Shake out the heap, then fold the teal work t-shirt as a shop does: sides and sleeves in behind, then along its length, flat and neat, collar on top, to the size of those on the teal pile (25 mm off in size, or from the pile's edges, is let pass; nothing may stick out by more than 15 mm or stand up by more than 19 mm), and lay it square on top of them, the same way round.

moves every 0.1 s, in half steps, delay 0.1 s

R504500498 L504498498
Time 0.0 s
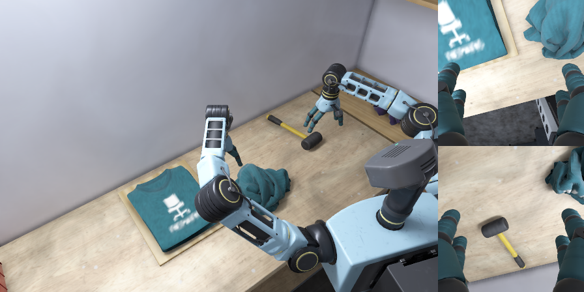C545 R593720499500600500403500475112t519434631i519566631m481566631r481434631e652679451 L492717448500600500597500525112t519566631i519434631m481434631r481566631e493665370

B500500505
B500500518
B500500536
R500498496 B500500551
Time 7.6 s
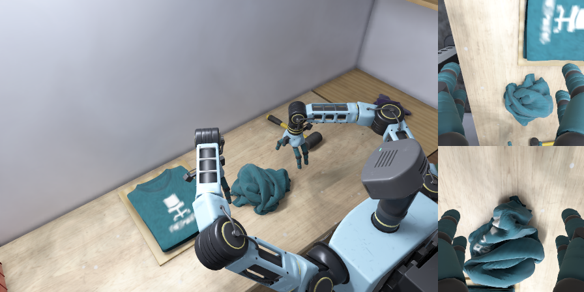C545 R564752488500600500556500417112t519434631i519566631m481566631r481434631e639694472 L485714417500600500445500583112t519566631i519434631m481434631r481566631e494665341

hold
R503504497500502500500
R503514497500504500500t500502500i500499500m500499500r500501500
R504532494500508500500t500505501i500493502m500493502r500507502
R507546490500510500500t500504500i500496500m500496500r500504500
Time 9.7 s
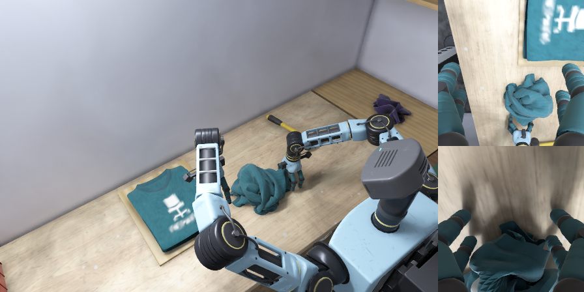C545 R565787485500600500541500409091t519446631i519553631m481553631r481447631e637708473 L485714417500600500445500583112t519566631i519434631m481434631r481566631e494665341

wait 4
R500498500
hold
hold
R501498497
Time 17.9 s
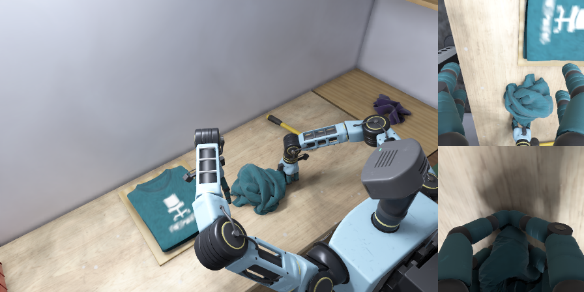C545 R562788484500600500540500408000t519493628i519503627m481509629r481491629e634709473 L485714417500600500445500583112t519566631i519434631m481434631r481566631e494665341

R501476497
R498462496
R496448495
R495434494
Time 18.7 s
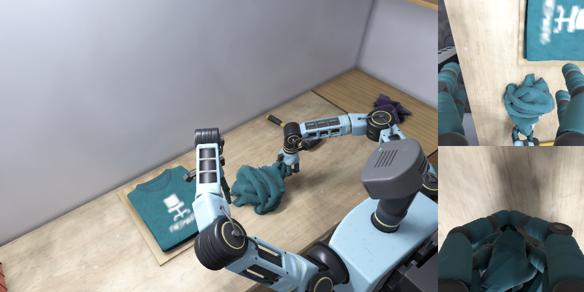C545 R560770483500600500540500409000t519493628i519503627m481509629r481491629e635702472 L485714417500600500445500583112t519566631i519434631m481434631r481566631e494665341

R484398490506498504500
R483398488509496505500
R480400485510496507500
R478400486510496508500
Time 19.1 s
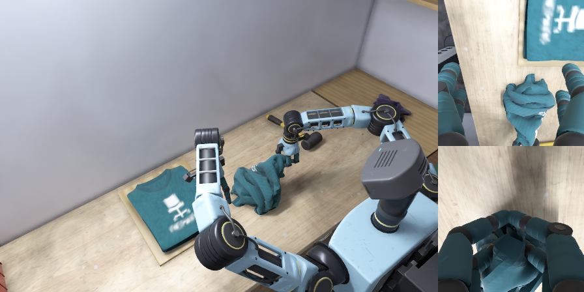C545 R557754481498600504542504409000t519493628i519503627m481509629r481491629e635694471 L485714417500600500445500583112t519566631i519434631m481434631r481566631e494665341

R476400487512496508500
R475400485512494508500
R475402485512494508500
R475402485513494509500
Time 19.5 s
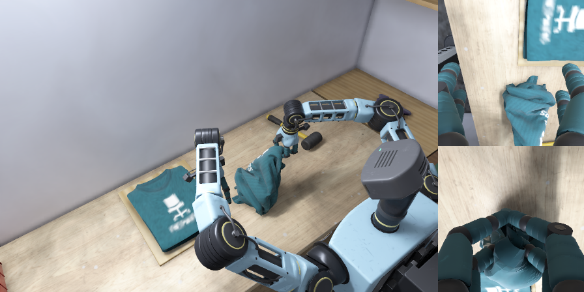C545 R553737479493599510544512411000t519493628i519503627m481509629r481491629e633687469 L485714417500600500445500583112t519566631i519434631m481434631r481566631e494665341

R478402486513496509500
R482400489513496509500
R485400491513496509500
R488400492515494509500
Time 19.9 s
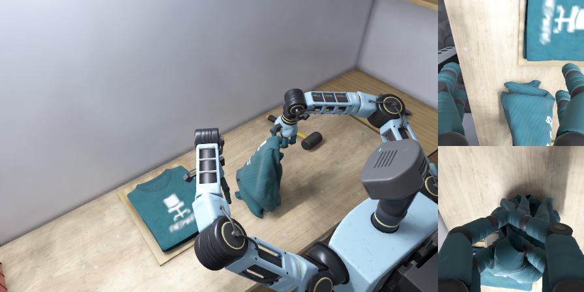C545 R549721477488598518545521413000t519493628i519503627m481509629r481491629e631681466 L485714417500600500445500583112t519566631i519434631m481434631r481566631e494665341

R491400495518494511500
R493400494524496513500e504454474
R496400495527496516500
R496400495528496518500
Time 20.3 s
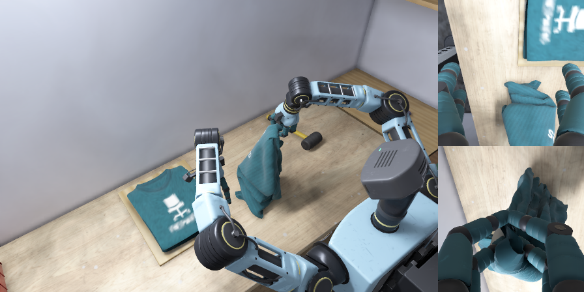C545 R546704477481594528546533418000t519493628i519503627m481509629r481491629e630674462 L485714417500600500445500583112t519566631i519434631m481434631r481566631e494665341

R497400497528496518500
R497398497528496518500
R497398497530496517500m500470481
R498398496530496517500
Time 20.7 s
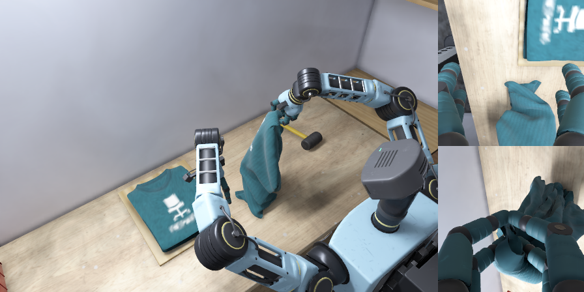C545 R545687477472586542544550426000t519493628i519503627m481509629r481491630e632667458 L485714417500600500445500583112t519566631i519434631m481434631r481566631e494665341

R499400498530496517500
R499400498528496518500
R500408500525496517500r500531480
R502416499524498513500
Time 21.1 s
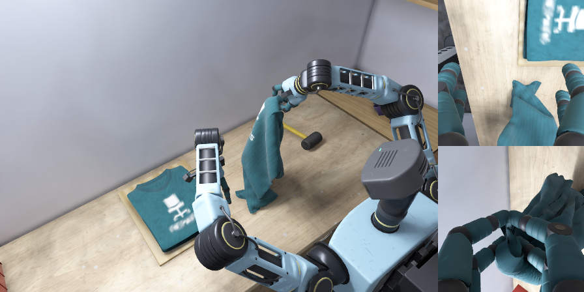C545 R544670477463575555541566437000t519493628i519503627m481509629r481491630e633662454 L485714417500600500445500583112t519566631i519434631m481434631r481566631e494665341

R502432499520498511500
R502444499516498510500
R502460499512498508500
R504474498
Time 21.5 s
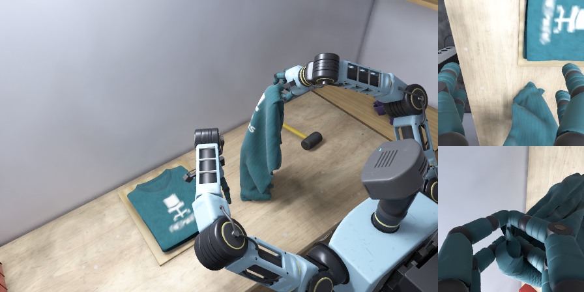C545 R544659478458567562537575445000t519493628i519503627m481508629r481490630e634659450 L485714417500600500445500583112t519566631i519434631m481434631r481566631e494665341

R504486498
hold
R504496498501500502500
hold
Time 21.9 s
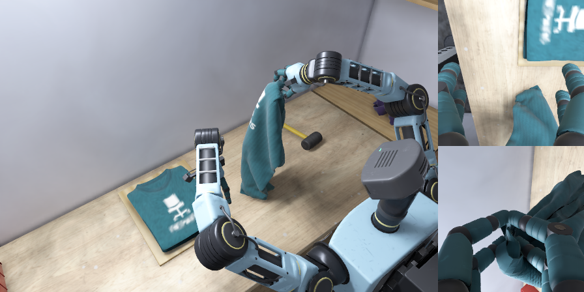C545 R544657478457565563537576447000t519493628i519503627m481508629r481490630e634658450 L485714417500600500445500583112t519566631i519434631m481434631r481566631e494665341

hold
hold
hold
hold
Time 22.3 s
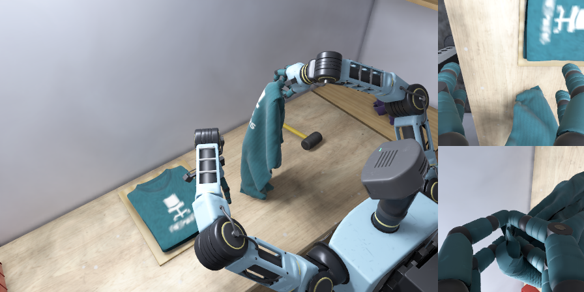C545 R544657478457564563536576447000t519493628i519503627m481508629r481490630e634658450 L485714417500600500445500583112t519566631i519434631m481434631r481566631e494665341

R504500500
hold
hold
hold
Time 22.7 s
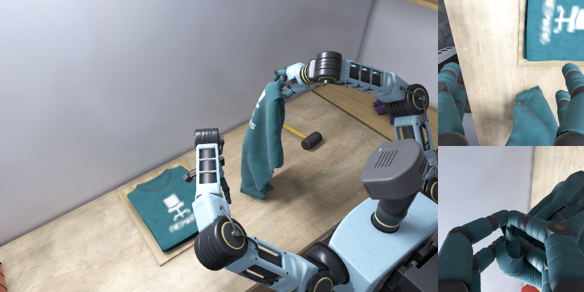C545 R544657478457564563536576447000t519493628i519503627m481508629r481490630e634658450 L485714417500600500445500583112t519566631i519434631m481434631r481566631e494665341

hold
L504498498
R504492498e501492497 L504492498
R504482498e501480497 L504482498e499484503
R504466498e501466497 L504466498e499470503
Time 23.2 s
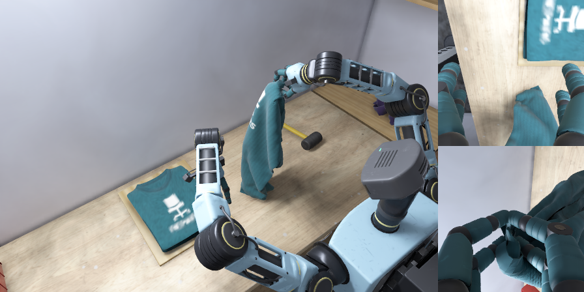C545 R544657478457565563536576447000t519493628i519503627m481508629r481490630e634658450 L485714417500600500445500583112t519566631i519434631m481434631r481566631e494665341

R505452497e499454498 L504452498e499456503
R505438497e497446497 L504438498e502446504
R505432497e494444496 L504434498e504442505
R504436498e495446498 L504436498e502444504
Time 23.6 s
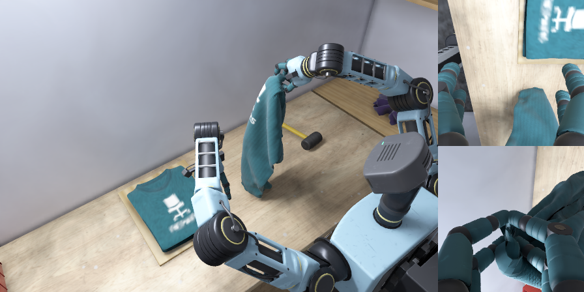C545 R544650478457565563536576447000t519493628i519503627m481508629r481490630e634651449 L485707417500600500445500583112t519566631i519434631m481434631r481566631e494659341

R504442498e496448500 L502442499e502446504
R502444499501500502500e498448501 L502444499e500446504
R504444498e498448501 L502446499e500446504
R504446498e498448501 L504448498e499448503
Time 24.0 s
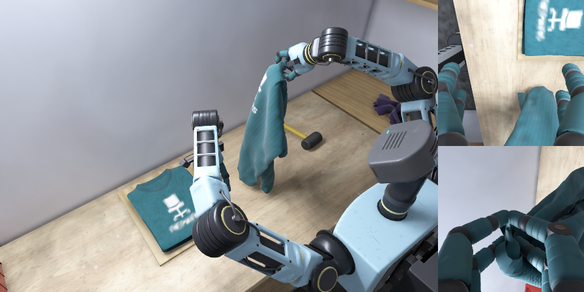C545 R544640478457564563536576447000t519493628i519503627m481508629r481490630e634642449 L485697417500600500445500583112t519566631i519434631m481434631r481566631e495649341

R504448498e498448501 L504448498e499448503
R504448498e498448501 L504448498e499448503
R504446498e498448501 L504444498e500446504
R504444498e498448501 L504446498e500446504
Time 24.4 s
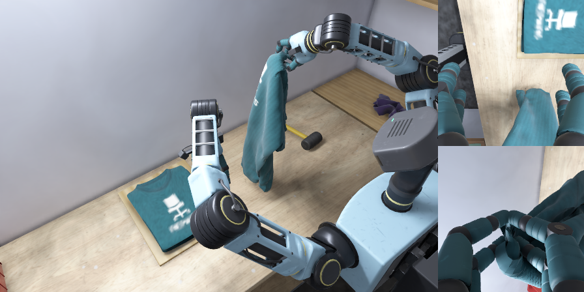C545 R544631478457564563536577447000t519493628i519503627m481508629r481490630e634633449 L485688417500600500445500583112t519566631i519434631m481434631r481566631e495640341

R504444498e498448501 L504444500e499446503
R504444498e498446501 L504446500e499446503
R505450497e500448504 L504450498e499446503
R505460497e503454505 L504460498e496452502
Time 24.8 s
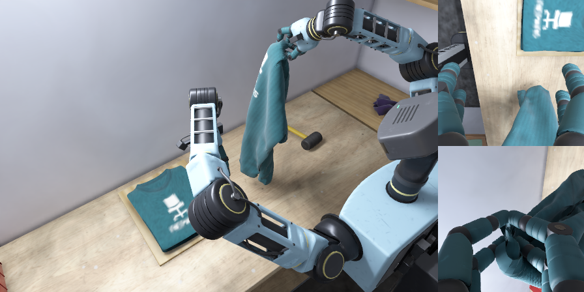C545 R544622478457564563536577447000t519493628i519503627m481508629r481490630e634624449 L485679417500600500445500583112t519566631i519434631m481434631r481566631e495631341

R505476497e503470505 L504474498e496468502
hold
hold
hold
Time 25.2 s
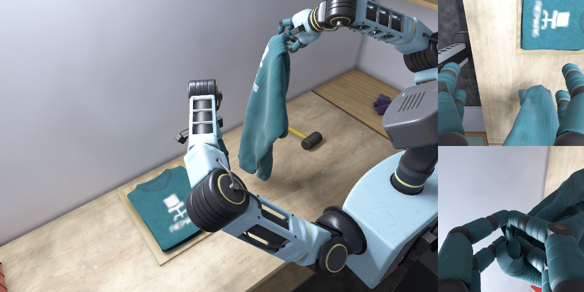C545 R544617478457564563536577447000t519493628i519503627m481508629r481490630e635618450 L485674417500600500445500583112t519566631i519434631m481434631r481566631e494625341

hold
hold
hold
R500480496
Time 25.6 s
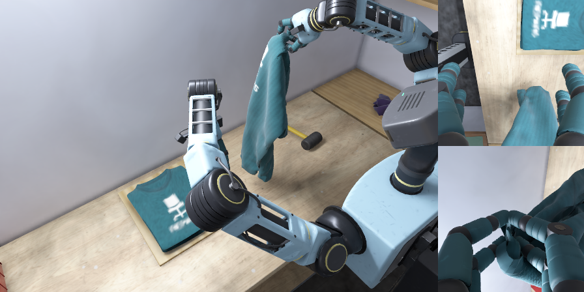C545 R544617478457564563536577447000t519493628i519503627m481508629r481490630e635618449 L485674417500600500445500583112t519566631i519434631m481434631r481566631e494625341

R497472495
R507506501
R516542506
R507516501
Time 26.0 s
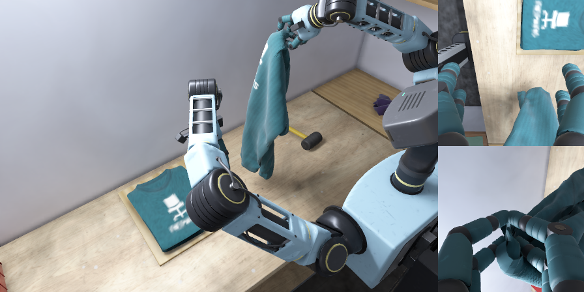C545 R543615477457564563536577447000t519493628i519503627m481508629r481490630e633617448 L485674417500600500445500583112t519566631i519434631m481434631r481566631e494625341

R497466493
R500482496
R511526499
R505514497
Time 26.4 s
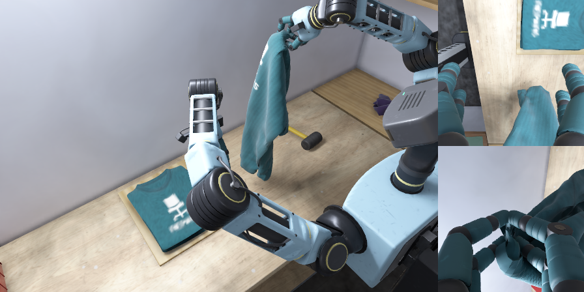C545 R544615478457564563536577447000t519493628i519503627m481508629r481490630e633617449 L485674417500600499445500583112t519566631i519434631m481434631r481566631e494625341

R497468495
R502484499
R512528503
R506514499
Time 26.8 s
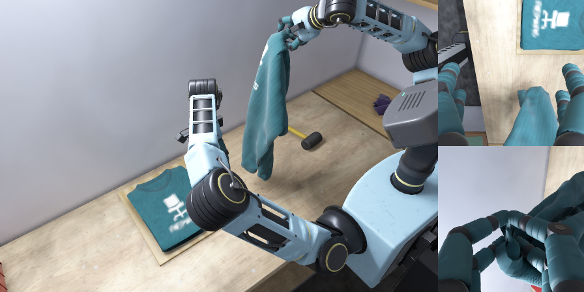C545 R543615478457564563536577447000t519493628i519503627m481508629r481490630e633617449 L485674417500600500445500583112t519566631i519434631m481434631r481566631e494625341

R497468493
R501482497
R512528501
R509518500
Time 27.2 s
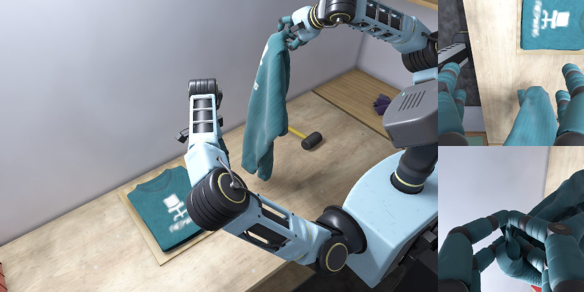C545 R543615478457564563536577447000t519493628i519503627m481508629r481490630e633617449 L485674417500600500445500583112t519566631i519434631m481434631r481566631e494625341

R500472496
R497466495
R502494495e497494493
R505514497
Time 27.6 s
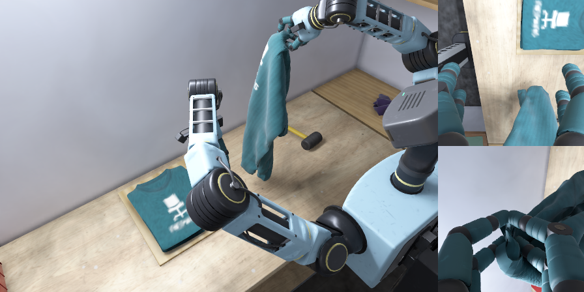C545 R544615478457564563536577447000t519493628i519503627m481508629r481490630e633618449 L485674417500600500445500583112t519566631i519434631m481434631r481566631e494625341

hold
hold
hold
hold
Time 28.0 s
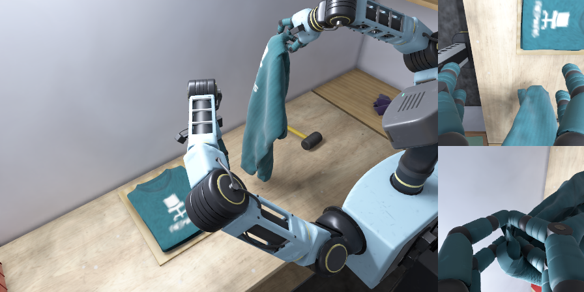C545 R544617478457564564536577447000t519493628i519503627m481508629r481490630e635618449 L485674417500600500445500583112t519566631i519434631m481434631r481566631e494625341

hold
hold
hold
hold
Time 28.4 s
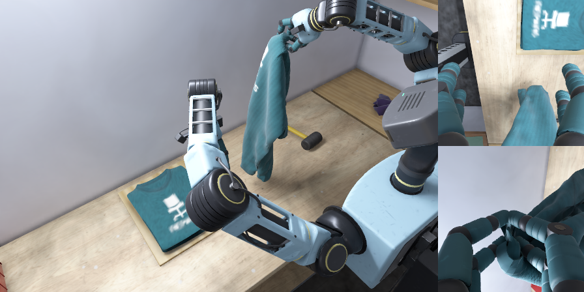C545 R544617478457564563536577447000t519493628i519503627m481508629r481490630e635618449 L485674417500600500445500583112t519566631i519434631m481434631r481566631e494625341

hold
hold
hold
hold
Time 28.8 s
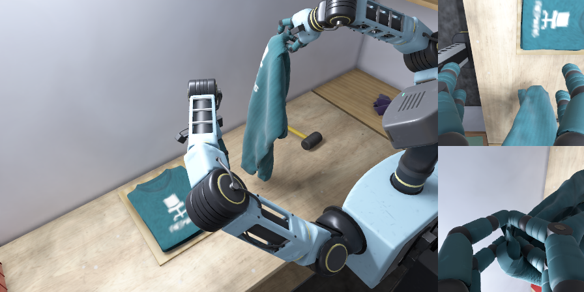C545 R544617478457564563536577447000t519493628i519503627m481508629r481490630e635618449 L485674417500600500445500583112t519566631i519434631m481434631r481566631e494625341

hold
hold
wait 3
R504500498500498500500
R504500500501496497500
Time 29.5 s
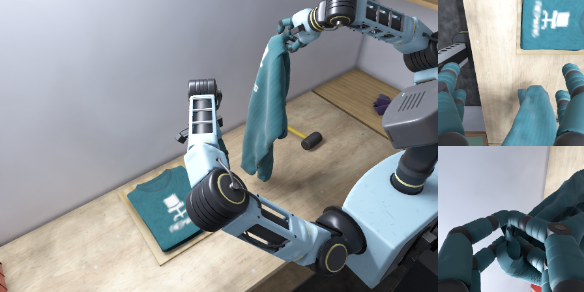C545 R544617478457564563536577447000t519493628i519503627m481508629r481490630e635618449 L485674417500600500445500583112t519566631i519434631m481434631r481566631e494625341

R506502499502494495500
R506502499503492492500
R506504499503490492500
R507504501504488489500
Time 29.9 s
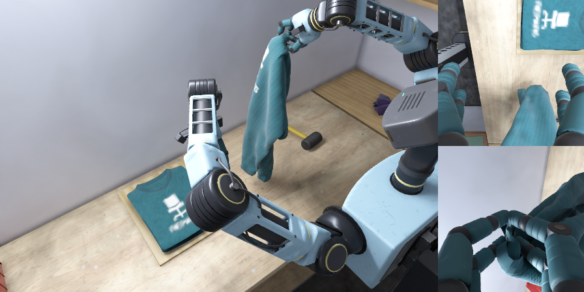C545 R544617478457565563541576449000t519493628i519503627m481508629r481490630e635618450 L485674417500600500445500583112t519566631i519434631m481434631r481566631e494625341

R507506501506486489500
R507506501507484486500
R509508500508482483500
R510508502507480481500
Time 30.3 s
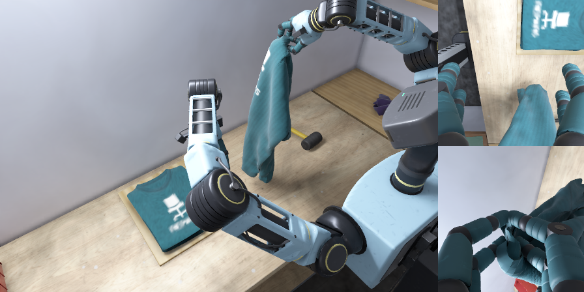C545 R544619478457566561550574455000t519493628i519503627m481508629r481490630e635618450 L485674417500600500445500583112t519566631i519434631m481434631r481566631e494625341

R510510502508478479500
R510510502510476478500
R510510502510474478500
R508510503509472476500
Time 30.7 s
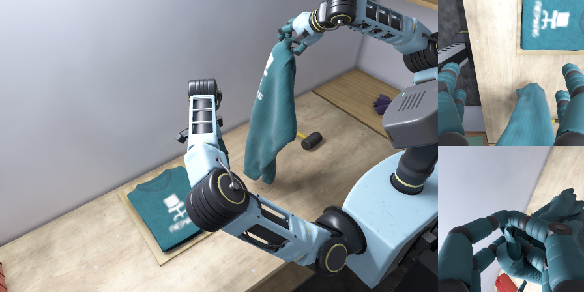C545 R545621479457569559564569466000t519493628i519503627m481508629r481491630e636619451 L485674417500600500445500583112t519566631i519434631m481434631r481566631e494625341

R508510503509472476500
R508510503511474475500
R510508502511474475500
R509508500511474475500
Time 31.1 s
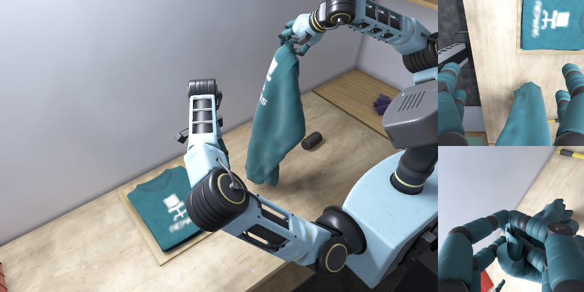C545 R546623480458571556577560481000t519493628i519503627m481509629r481491630e636620452 L485674417500600500445500583112t519566631i519434631m481434631r481566631e494625341

R509508500509474476500
R507508501509474476500
R507508501509472476500
R506508499511472475500
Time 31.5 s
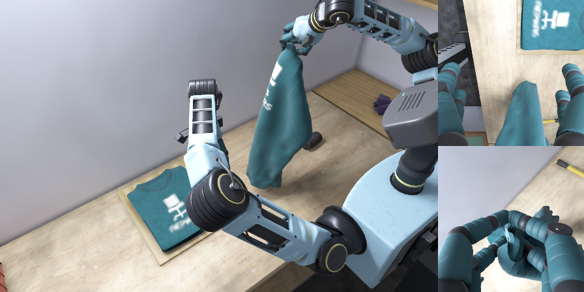C545 R547624480461574554587549496000t519493628i519503627m481509629r481491630e636621453 L485674417500600500445500583112t519566631i519434631m481434631r481566631e494625341

R506506499512472477500
R506506499512474477500
R504504500509474476500
R504504500509474476500
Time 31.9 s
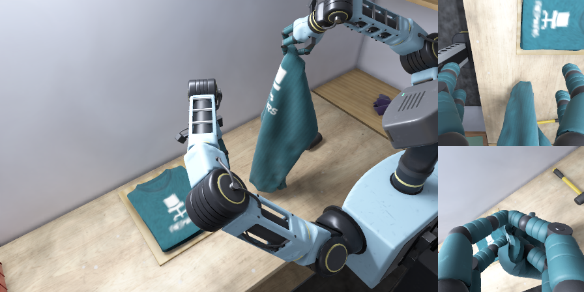C545 R548626480463576553592536513000t519493628i519503627m481509629r481491630e635621453 L485674417500600500445500583112t519566631i519434631m481434631r481566631e494625341

R504504498509474476500
R504504498512474477500
R504504498512472479500
R503502501515472480500
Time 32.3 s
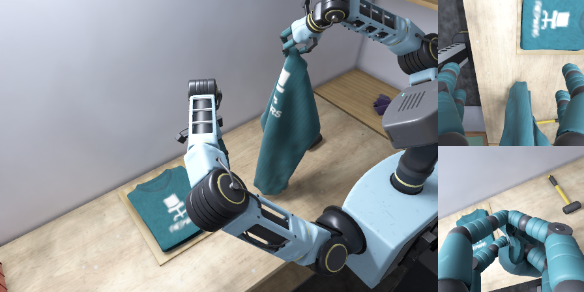C545 R548627480466578552593522529000t519493628i519503627m481509629r481491630e633621453 L485674417500600500445500583112t519566631i519434631m481434631r481566631e494625341

R503502501515472480500
R502502504515472480500
R500502504514470483500
R496502506514470483500
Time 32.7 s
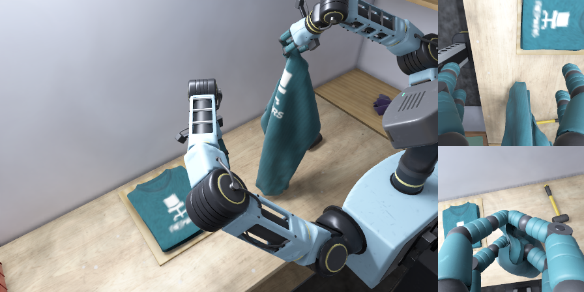C545 R547627481466578553589508545000t519493628i519503627m481509629r481491630e633621453 L485674417500600500445500583112t519566631i519434631m481434631r481566631e494625341

R497500508514470483500
R496500511516472482500
R496500511516472482500
R494500511516472482500
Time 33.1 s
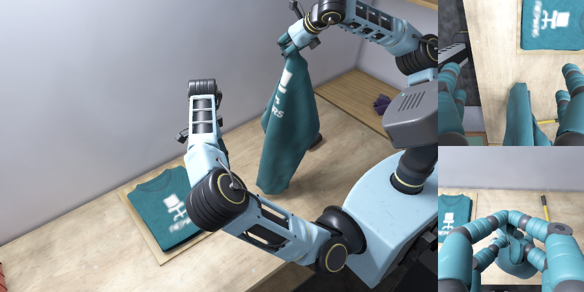C545 R546628483465577553580494560000t519493628i519503627m481509629r481491630e632622453 L485674417500600500445500583112t519566631i519434631m481434631r481566631e494625341

R493500514516472482500
R491500515516470482500
R490500518514470483500
R489502518513470481500
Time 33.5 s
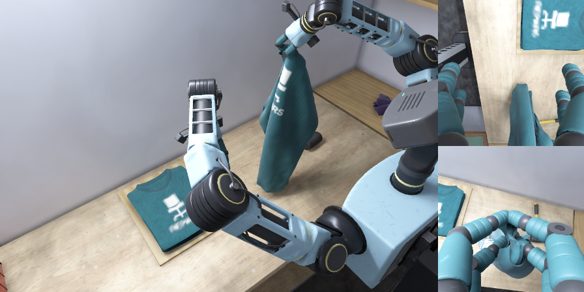C545 R544628485465576555568480571000t519493628i519503627m481509629r481491630e631623454 L485674417500600500445500583112t519566631i519434631m481434631r481566631e494625341

R489502520515472480500
R488502521516472482500
R488500521516472482500
R487500524516472482500
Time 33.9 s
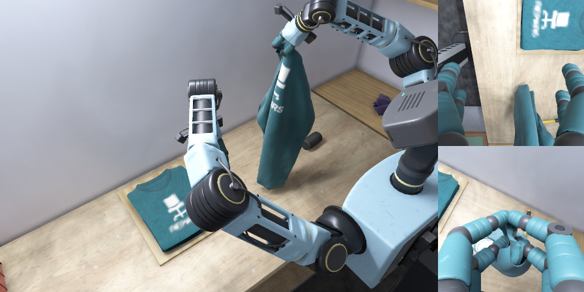C545 R542628489465576555552467579000t519493628i519503627m481509629r481491630e629623454 L485674417500600500445500583112t519566631i519434631m481434631r481566631e494625341

R487502524516470482500
R486502526516470482500
R486502526517472484500
R485502529517476485500
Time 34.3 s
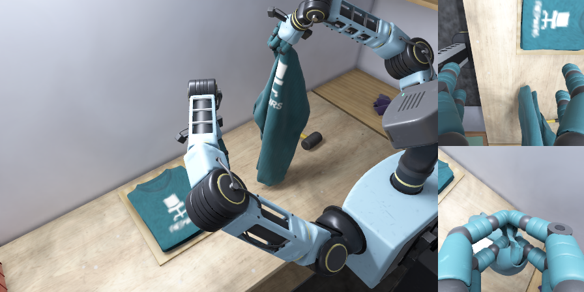C545 R539629494463575555534456583000t519493628i519503627m481509629r481491630e626625454 L485674417500600500445500583112t519566631i519434631m481434631r481566631e494625341

R481504531522478490500
R475506538528482498500
R471508546531488506500
R464510556533490509500
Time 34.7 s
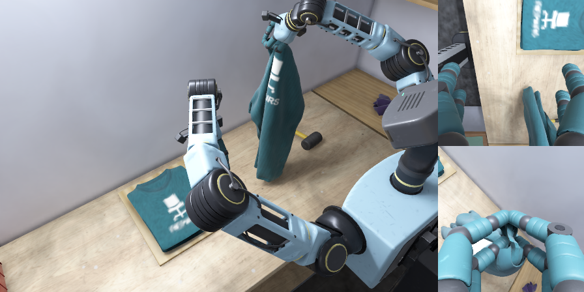C545 R535630500460569560522443580000t519493628i519503627m481509629r481491630e624626454 L485674417500600500445500583112t519566631i519434631m481434631r481566631e494625341

R460514562534492511500
R458514566531492510500m500470480
R458514566531494510500
R460512562528494509500
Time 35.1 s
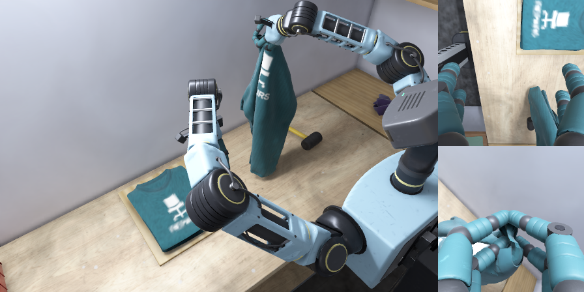C545 R527632511455556569521431569000t519493628i519503627m481509630r481491630e622629456 L485674417500600500445500583112t519566631i519434631m481434631r481566631e494625341

R465510553524496509500
R479506536516496506500
R490502518
hold
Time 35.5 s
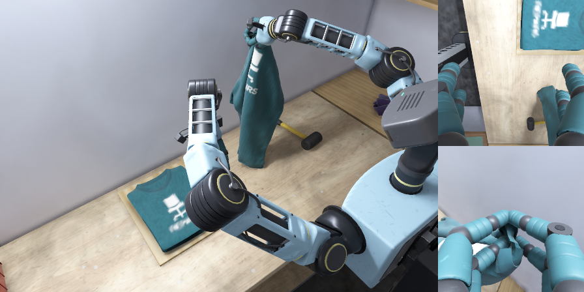C545 R521633520451546574522424561000t519493628i519503627m481509630r481491630e618633457 L485674417500600500445500583112t519566631i519434631m481434631r481566631e494625341

hold
hold
hold
R496500511505500502500
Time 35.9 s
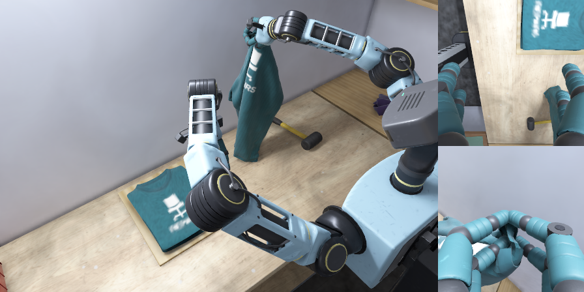C545 R521633520450545575523424561000t519493628i519503627m481509630r481491630e618634457 L485674417500600500445500583112t519566631i519434631m481434631r481566631e494625341

R487504524511498504500
R482506528512498503500
R483506525512498503500
R490502518
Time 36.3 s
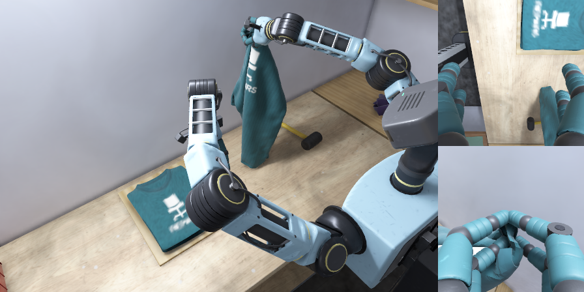C545 R519634524449540576523421557000t519493628i519503627m481509630r481491630e616635457 L485674417500600500445500583112t519566631i519434631m481434631r481566631e494625341

R496500511505498502500
hold
hold
hold
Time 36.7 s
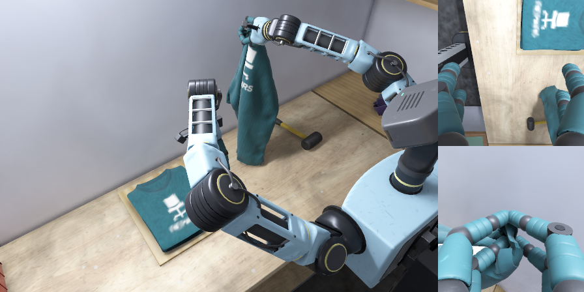C545 R517634526448538577523420555000t519493628i519503627m481509630r481491630e614637457 L485674417500600500445500583112t519566631i519434631m481434631r481566631e494625341

hold
hold
hold
hold
